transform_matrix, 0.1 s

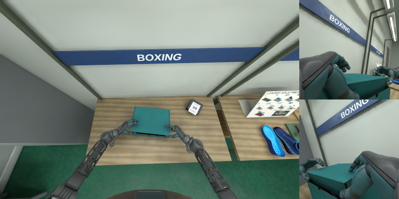R 313 -130 172, 7 86 -51, 92 14 37, 36, tips 15 11 125, 16 81 126, 6 44 71, -10 40 64. L 332 104 185, 0 -90 -43, -78 27 -57, 69, tips 15 -5 125, 21 -89 125, 4 -89 125, -13 -90 122. Base. Head 0 66. Camera 220 0 978, 41 0 -91, 0 -100 0
right matrix: -0.384 0.921 0.073 0.313 0.495 0.139 0.858 -0.130 0.780 0.365 -0.509 0.172; gripper: 0.036; thumb: 0.015 0.011 0.125; index: 0.016 0.081 0.126; middle: 0.006 0.044 0.071; ring: -0.010 0.040 0.064
left matrix: -0.631 -0.776 -0.003 0.332 -0.331 0.272 -0.903 0.104 0.702 -0.569 -0.429 0.185; gripper: 0.069; thumb: 0.015 -0.005 0.125; index: 0.021 -0.089 0.125; middle: 0.004 -0.089 0.125; ring: -0.013 -0.090 0.122
base: 0.000 0.000 0.000
head: 0.002 1.149

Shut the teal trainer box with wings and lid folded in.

right matrix: -0.383 0.921 0.071 0.314 0.496 0.139 0.857 -0.130 0.780 0.363 -0.510 0.172; gripper: 0.034; thumb: 0.015 0.013 0.125; index: 0.015 0.079 0.126
left matrix: -0.631 -0.776 -0.003 0.333 -0.331 0.272 -0.903 0.104 0.702 -0.569 -0.429 0.185; gripper: 0.070; thumb: 0.015 -0.004 0.125; middle: 0.004 -0.090 0.125
